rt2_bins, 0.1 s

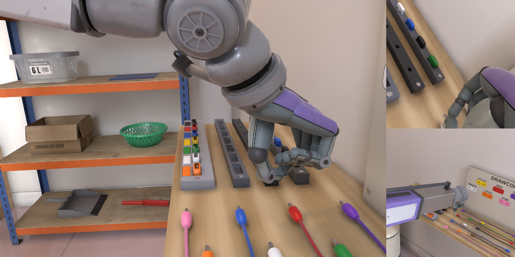R 768 119 37, -1 0 -100, 76 65 0, 0, tips 17 40 104, 20 53 102, 7 34 79, -8 30 71, -17 31 63. Base. Camera 740 -242 212, -22 94 -28, 98 21 -5

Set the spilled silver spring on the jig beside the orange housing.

0 128 128 128 128 128 128 255 128 128 128 128 128 128 128 128 128 128 128 128 128 128 128 128 128 128
